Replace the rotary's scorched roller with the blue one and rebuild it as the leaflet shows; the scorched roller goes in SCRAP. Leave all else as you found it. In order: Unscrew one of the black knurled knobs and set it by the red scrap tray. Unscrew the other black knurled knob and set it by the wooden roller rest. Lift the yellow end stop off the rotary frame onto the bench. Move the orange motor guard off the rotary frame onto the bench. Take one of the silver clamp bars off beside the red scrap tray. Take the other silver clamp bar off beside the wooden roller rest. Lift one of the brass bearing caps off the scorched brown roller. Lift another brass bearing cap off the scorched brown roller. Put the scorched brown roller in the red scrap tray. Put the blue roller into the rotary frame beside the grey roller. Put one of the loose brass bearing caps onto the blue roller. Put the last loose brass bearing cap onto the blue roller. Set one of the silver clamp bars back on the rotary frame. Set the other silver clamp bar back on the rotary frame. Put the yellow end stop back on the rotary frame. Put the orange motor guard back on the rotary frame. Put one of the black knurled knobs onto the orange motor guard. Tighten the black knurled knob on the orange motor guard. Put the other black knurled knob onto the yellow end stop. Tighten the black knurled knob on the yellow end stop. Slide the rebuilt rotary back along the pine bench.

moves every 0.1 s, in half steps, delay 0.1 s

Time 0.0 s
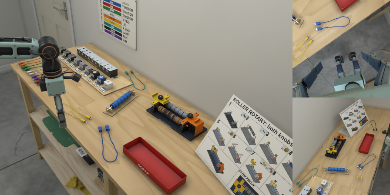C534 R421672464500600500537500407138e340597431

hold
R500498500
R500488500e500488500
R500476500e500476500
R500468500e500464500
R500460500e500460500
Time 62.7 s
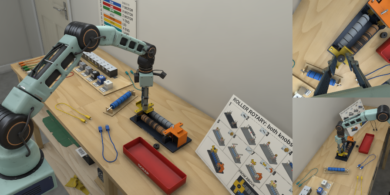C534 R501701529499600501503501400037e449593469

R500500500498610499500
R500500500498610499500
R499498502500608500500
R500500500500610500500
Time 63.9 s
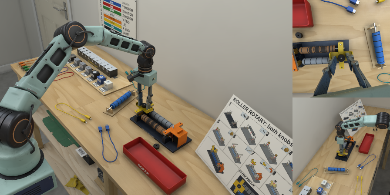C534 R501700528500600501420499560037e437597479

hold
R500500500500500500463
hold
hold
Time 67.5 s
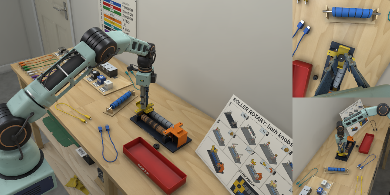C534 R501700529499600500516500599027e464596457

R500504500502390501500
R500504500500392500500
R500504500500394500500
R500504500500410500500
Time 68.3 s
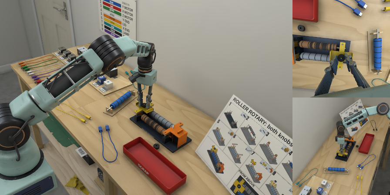C534 R501700529500600501411499545027e471600452

hold
hold
hold
hold
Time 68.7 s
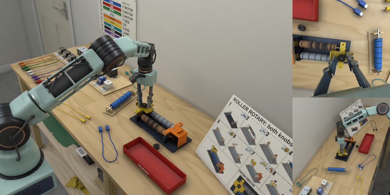C534 R501700529500600500411500545037e471600452

hold
hold
R500500500499546502500e497500501
R500500500499592502500
R500500500500610500500
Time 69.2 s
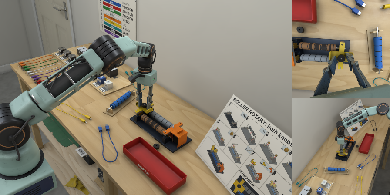C534 R501700529499600500418499557037e471600452

R500498500500610500500
R500500500500610500500
R502500501498610499500
R500500500498610499500
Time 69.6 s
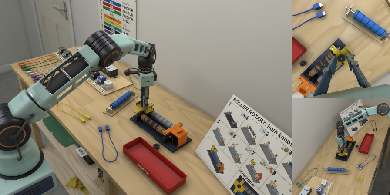C534 R501700529499600501487499599037e467597455

R500500500500610500500
R501500498500610500500
R500498500500610500500
R500498500500610500500
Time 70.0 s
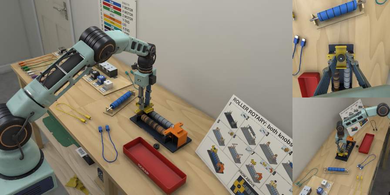C534 R501700529499600501565500576037e463595458

R500500500500610500500
R500500500499610502500
R500500500499610502500
R500500500498610499500
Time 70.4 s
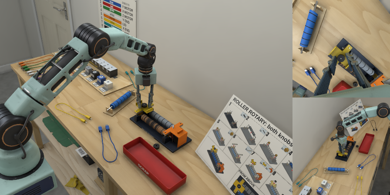C534 R501700529499600501599501513037e458593462

R500500500498610499500
R500500500500610500500
R501500498500610500500
R498500499500612500500
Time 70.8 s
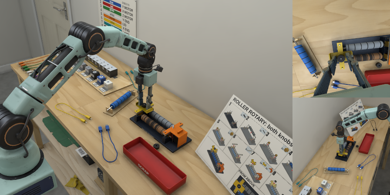C534 R501700529499600501570501428037e453593465

R497500501500610500500
R500500500500610500500
R500500500499610502500
R500500500499610502500
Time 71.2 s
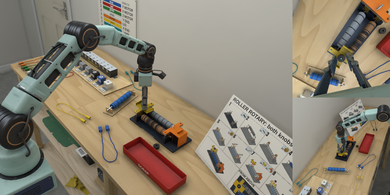C534 R501700528499600501493501400037e448592469

R500500500498610499500
R500498500498608499500
R499500502500608500500
R500500500500610500500
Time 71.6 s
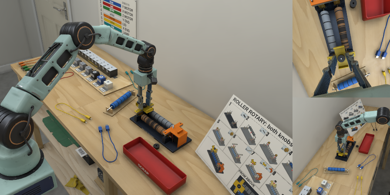C534 R501700528499600500421499438037e444594473

R498500499500612500500
R499500502498612499500
R500500500498606499500
R500500500500590500500
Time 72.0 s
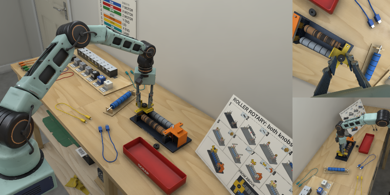C534 R501700528499600500401499517037e440596477

R500500500500568500500
R500500500500538500500
hold
hold
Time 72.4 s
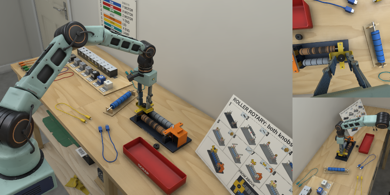C534 R501700528499600500422499563037e437597479

R500500500500500500463
hold
hold
hold
hold
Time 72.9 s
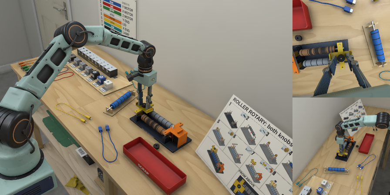C534 R501700528499600501424499564037e437597479

hold
hold
hold
hold
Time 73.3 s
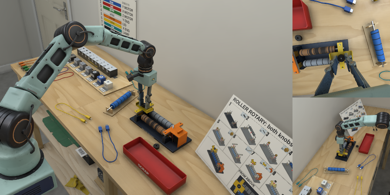C534 R501700528499600501423499564026e437597479

hold
R500500500500454500500
R500500500500406500500
R500500500500390500500
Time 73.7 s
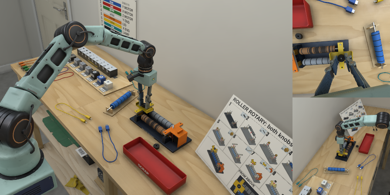C534 R501700528499600500416499554026e438597478

R500500500500390500500
R500500500500390500500
R500500500500390500500
R500500500502390501500
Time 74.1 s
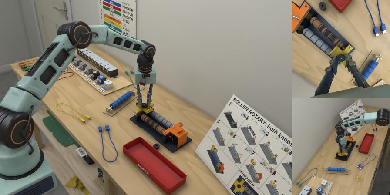C534 R501700528499600500404499473026e442595475

R501500498502390501500
R501502498502390501500
R501502498502390501500
R501502498502390501500
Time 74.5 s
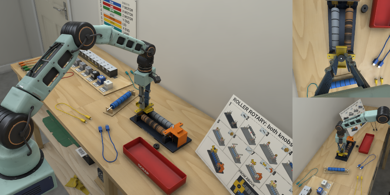C534 R501700529500600500456500410026e446593471

R501502498500390500500
R501502498500392500500
R501502498500390500500
R501502498500390500500
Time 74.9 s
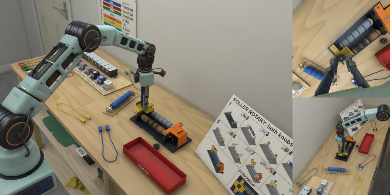C534 R501700529500600501526501404026e451592467

R501502498500388500500
R501502498500388500500
R503502499499392502500
R503502499500390500500
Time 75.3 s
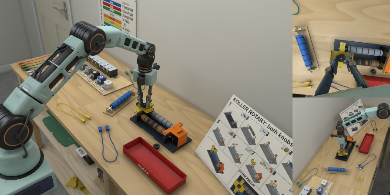C534 R501700529500600501594501465026e456592463

R501502498500390500500
R503502499500390500500
R503504499500388500500
R503504499500388500500
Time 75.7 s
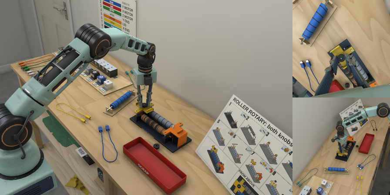C534 R501700529499600500589500545026e460594460

R501504498500390500500
R501504498500390500500
R501504498502390501500
R501504498502390501500
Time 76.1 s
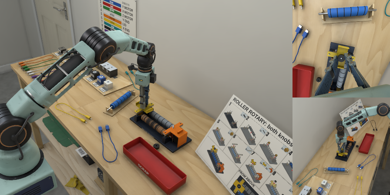C534 R501700529500600500526500597026e465595456

R501504498500388500500
R500504500500388500500
R500504500500394500500
R501504498500410500500
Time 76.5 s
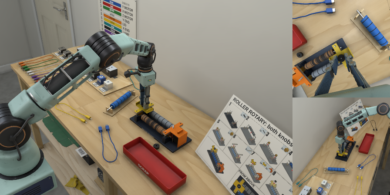C534 R501699529500600500446499584026e469598453

R501504498500430500511
R500504500500462500500
hold
R499500502
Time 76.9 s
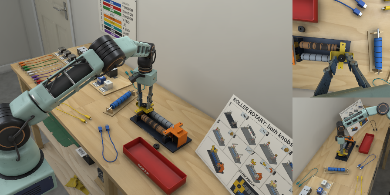C534 R501700528500600500412500547033e471600451

R500500500500500500500
R500500500
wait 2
R500500500500546500500
R500500500500592500500
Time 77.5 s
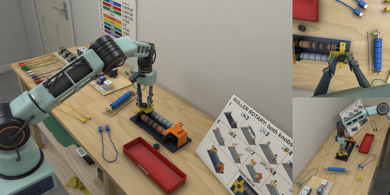C534 R501700529500600500411500545037e471600451

R499498502500608500500
R500500500500612500500
R502500501500610500500
R502500501500610500500
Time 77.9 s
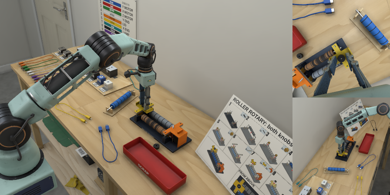C534 R501700529499600501467499594037e467597454

R500500500500610500500
R500500500500610500500
R500498500500610500500
R500498500499610502500
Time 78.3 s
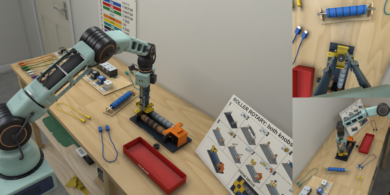C534 R501700529499600501538499592037e463595457

R500500500499610502500
R503500499498610499500
R500500500498610499500
R498500499500610500500
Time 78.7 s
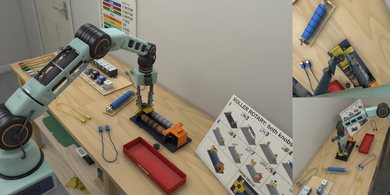C534 R501700529499600501597501524037e459593461

R500500500500610500500
R501498498500610500500
R500500500500612500500
R498500499500608500500
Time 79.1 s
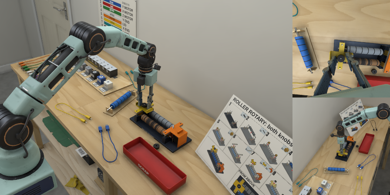C534 R501700528499600501583501444037e454592465

R500500500499608502500e484502513
R500500500499610502500
R500502500500610500500
R497500501498610499500
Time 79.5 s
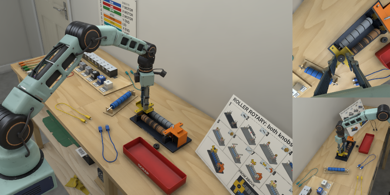C534 R501700528499600501514501401037e450593468

R498498499498610499500
R500500500500608500500
R500500500500610500500
R499500502500610500500
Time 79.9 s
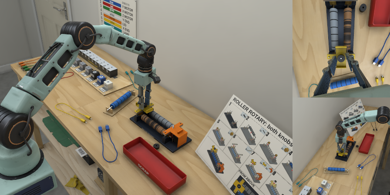C534 R501700528499600501436500423037e445593472

R499500502500610500500
R500500500500610500500
R500500500500610500500
R500500500498606499500
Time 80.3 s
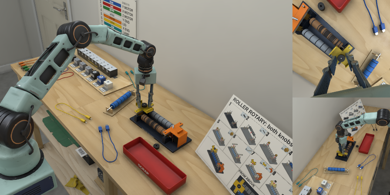C534 R501700528499600501401499486037e441595475

R500500500498590499500
R499500502500568500500
R500500500500538500500
R500500500500512500500
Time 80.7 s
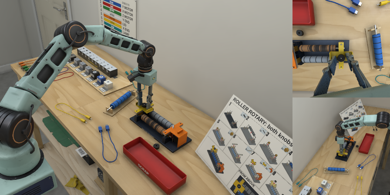C534 R501700529499600501420499560037e437597478

hold
R500500500500500500463
hold
hold
